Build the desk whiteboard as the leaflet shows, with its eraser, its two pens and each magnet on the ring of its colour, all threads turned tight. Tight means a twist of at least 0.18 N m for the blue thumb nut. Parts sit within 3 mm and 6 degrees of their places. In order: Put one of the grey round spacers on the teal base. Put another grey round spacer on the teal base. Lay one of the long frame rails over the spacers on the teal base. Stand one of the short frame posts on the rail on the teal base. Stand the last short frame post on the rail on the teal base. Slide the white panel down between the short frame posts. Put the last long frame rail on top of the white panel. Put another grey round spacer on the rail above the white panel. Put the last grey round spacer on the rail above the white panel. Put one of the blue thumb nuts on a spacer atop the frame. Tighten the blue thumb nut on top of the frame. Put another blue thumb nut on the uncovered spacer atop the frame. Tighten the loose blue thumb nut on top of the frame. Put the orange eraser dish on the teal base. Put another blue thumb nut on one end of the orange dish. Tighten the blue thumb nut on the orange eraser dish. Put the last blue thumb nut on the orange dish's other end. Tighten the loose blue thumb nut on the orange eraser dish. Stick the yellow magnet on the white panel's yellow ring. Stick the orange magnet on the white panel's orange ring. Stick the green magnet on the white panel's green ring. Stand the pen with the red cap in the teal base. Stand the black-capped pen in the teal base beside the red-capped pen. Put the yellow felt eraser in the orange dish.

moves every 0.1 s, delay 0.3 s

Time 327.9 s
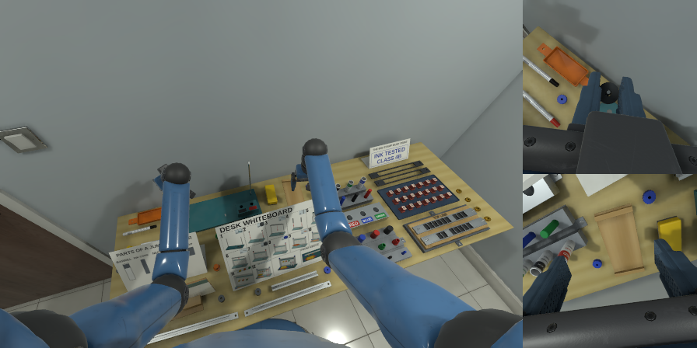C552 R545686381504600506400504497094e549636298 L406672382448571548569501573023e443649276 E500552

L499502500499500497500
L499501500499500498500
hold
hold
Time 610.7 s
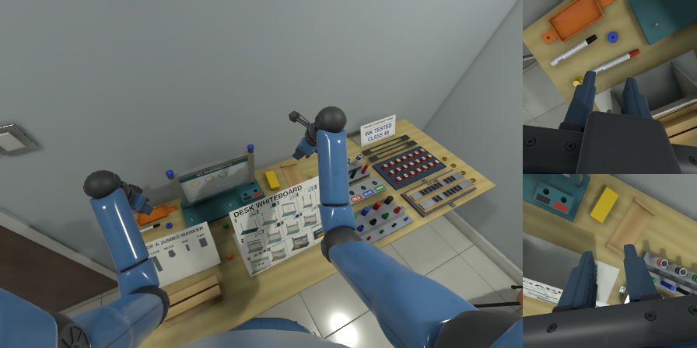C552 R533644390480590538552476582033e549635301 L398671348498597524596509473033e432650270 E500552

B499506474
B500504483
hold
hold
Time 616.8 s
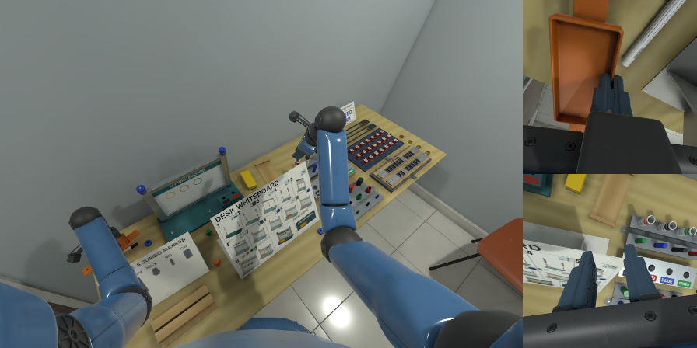C552 R533644390480590538552476582033e549635301 L365708321493599488581498441002e422648269 E500552

L545486516500502499500
L548493518500506496500
L548502520499509495500
L546510522498512495500
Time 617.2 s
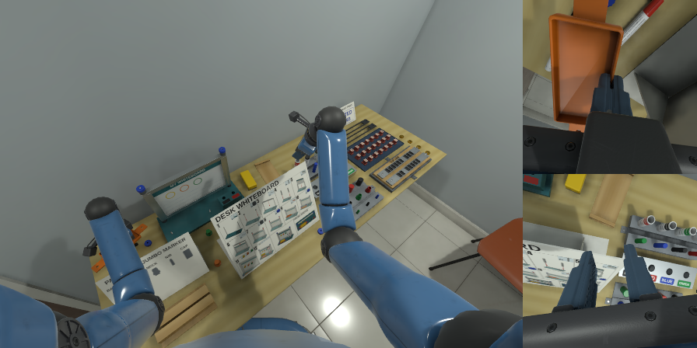C552 R533644390480590538552476582033e549635300 L380698324490599487587503451002e430650266 E500552

L540517524499513495500
L532520526500512497500
L522520526502510499500
L514517526503507501500
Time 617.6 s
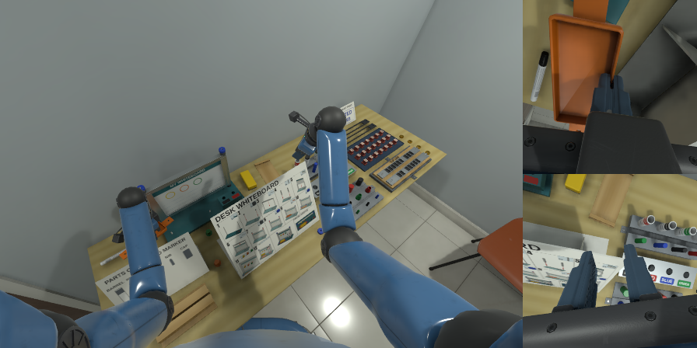C552 R533644390480590538552476582033e549635301 L401700333494599485579496439002e435651267 E500552

L507513523504505502500
L502509518504503502500
L500504510
hold
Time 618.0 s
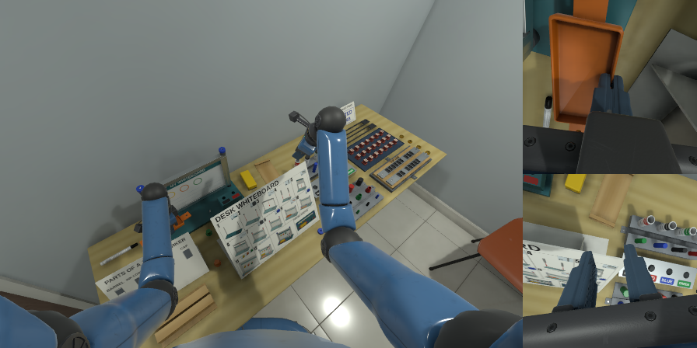C552 R533644390480590538552476582033e549635300 L410709344493599488570497429002e436649273 E500552

L500499500
hold
L502500501500501500500
L513502506502503498500
L525504511503506496500
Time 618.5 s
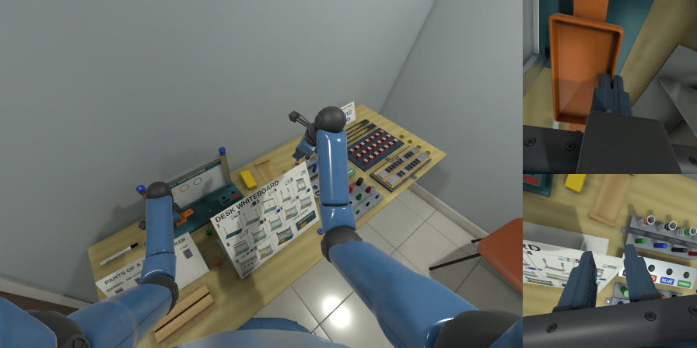C552 R533644390480590538552476582033e549635300 L410710348491599491569500427002e436648276 E500552

L530505513504507495500
L530506514505507495500
L525509511504506496500
L517512507502504497500
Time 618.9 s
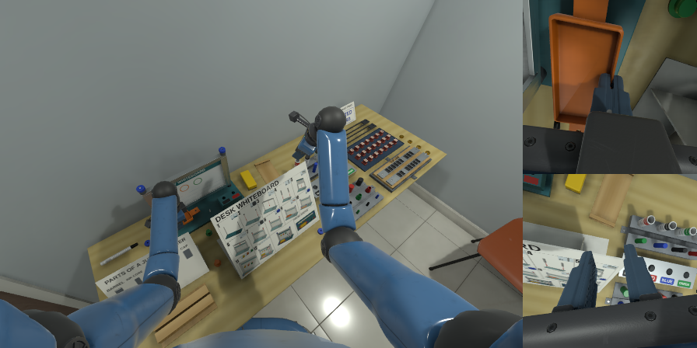C552 R533644390480590538552476582033e549635300 L418712351495600495564499423002e438648276 E500552

L508513504
L503511501501501500500
L501506500
hold
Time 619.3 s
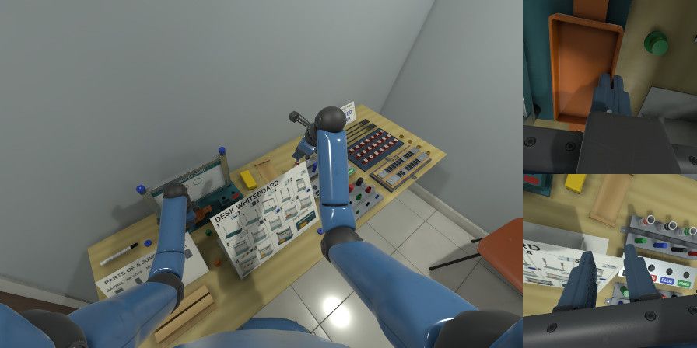C552 R533644390480590538552476582033e549635300 L427716355500600499558499419002e439648277 E500552

hold
hold
hold
L500505500
L500509500
